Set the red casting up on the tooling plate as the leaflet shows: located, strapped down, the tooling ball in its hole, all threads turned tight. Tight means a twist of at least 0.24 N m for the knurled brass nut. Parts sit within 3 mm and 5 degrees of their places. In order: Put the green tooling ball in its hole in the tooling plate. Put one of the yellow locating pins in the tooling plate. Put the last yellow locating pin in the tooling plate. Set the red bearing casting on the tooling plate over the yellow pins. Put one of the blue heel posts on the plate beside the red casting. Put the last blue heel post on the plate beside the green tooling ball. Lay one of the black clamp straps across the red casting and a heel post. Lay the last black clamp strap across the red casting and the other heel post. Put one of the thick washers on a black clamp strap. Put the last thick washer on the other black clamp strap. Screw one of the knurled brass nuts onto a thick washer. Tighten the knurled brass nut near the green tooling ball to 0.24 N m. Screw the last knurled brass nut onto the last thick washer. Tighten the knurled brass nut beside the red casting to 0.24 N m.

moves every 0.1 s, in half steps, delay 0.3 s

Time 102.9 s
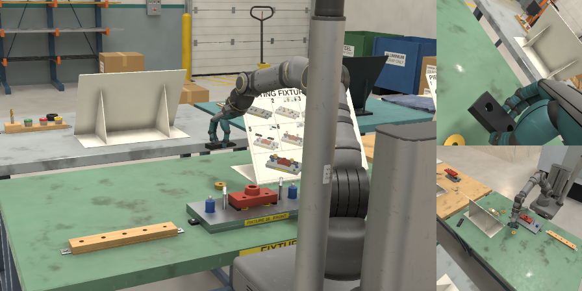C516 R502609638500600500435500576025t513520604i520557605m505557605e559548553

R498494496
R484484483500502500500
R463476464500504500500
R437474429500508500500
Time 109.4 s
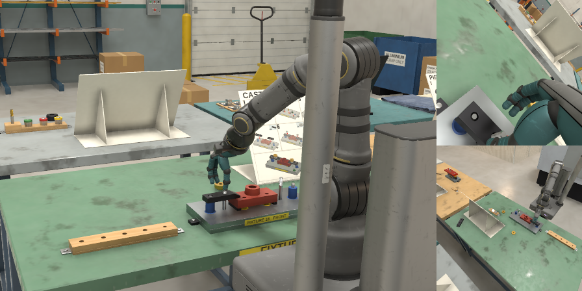C516 R502618581501600501449500586042t513512604i520567605m505567605e562532509

R498496557532458489500
R505500542525468494500
R507502536522472495500
R509502535520474496500
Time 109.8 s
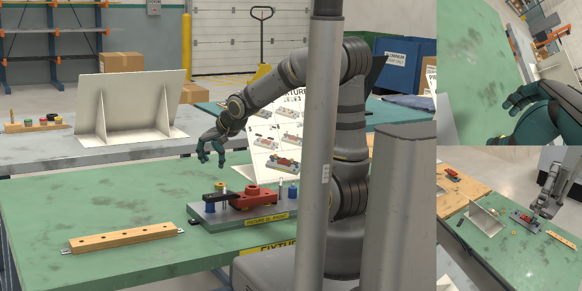C516 R497610596510596527420491559042t513512604i520567605m505567605e559533515

R508502534520476496500
R509502535520474496500
R514502538523470497500
R521500543526466500500
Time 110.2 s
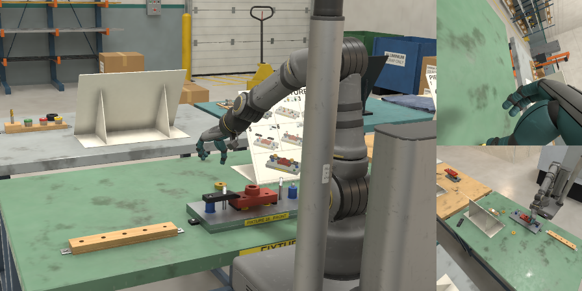C516 R498610603507591540411488543042t513512604i520567605m505567605e558533518

R527500549531462502500
R529498553534462503500
R530500550532464504500
R526500541526470504500
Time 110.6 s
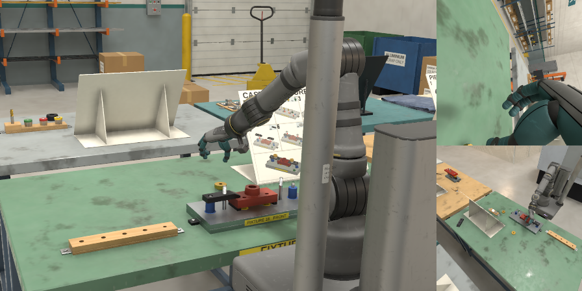C516 R500611609501586551405485527042t513512604i520567605m505567605e558534522

R525504533518476506500e492510532
R522504527515480505500e473510522
R517500519512484502500e468508511
Re476504504
